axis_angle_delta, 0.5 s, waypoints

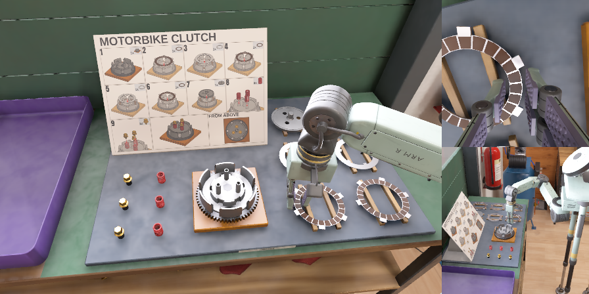R 578 -30 40, 0 0 -100, 22 97 0, 22. Camera 225 178 590, 69 -7 -72, -10 -100 0

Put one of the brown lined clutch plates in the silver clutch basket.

position: 0.0 0.0 0.0; gripper: 0.7
